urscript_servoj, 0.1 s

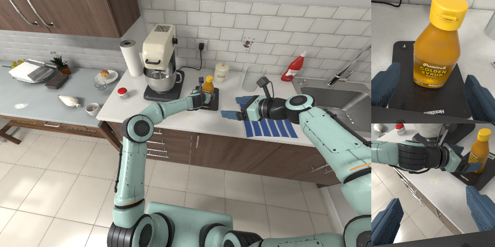R joints -4 -1 -2 102 33 48 105, 431 -119 274, 48 65 -59, 81 -59 0, 94. L joints -1 51 31 74 76 -28 69, 673 -14 110, 82 -22 -52, -26 -97 0, 94. Torso joints 334. Camera 27 11 700, 57 8 -82, 15 -99 0
servoj([-0.0713, -0.0179, -0.0331, 1.7818, 0.5754, 0.8369, 1.8248]) # right
rq_move(1) # right
servoj([-0.0241, 0.8969, 0.5406, 1.2829, 1.3277, -0.4885, 1.1985]) # left
rq_move(0) # left
set_torso([0.334])

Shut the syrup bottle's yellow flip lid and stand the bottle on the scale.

servoj([-0.0714, -0.0174, -0.0330, 1.7810, 0.5746, 0.8366, 1.8256]) # right
servoj([0.0146, 0.7265, 0.5612, 1.5128, 1.2834, -0.5138, 1.3266]) # left
